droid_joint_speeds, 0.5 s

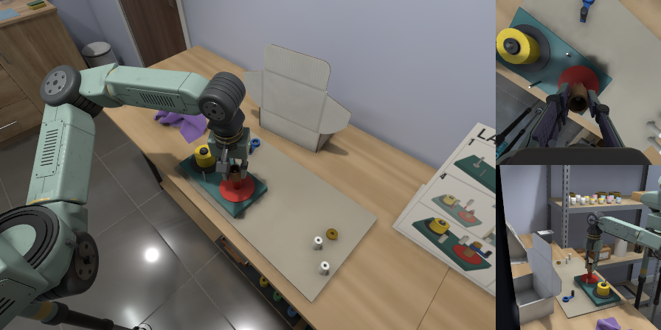R joints -44 110 72 119 70 97 79, 612 -123 110, 9 4 -100, 40 -92 0, 30. Torso joints 554. Base. Camera 302 -387 629, 51 37 -77, 54 -84 -4

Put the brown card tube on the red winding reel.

[0.01, -0.09, 0.03, -0.10, -0.10, 0.02, 0.09, 0.80, 0.000, 0.000, 0.000, 0.000]
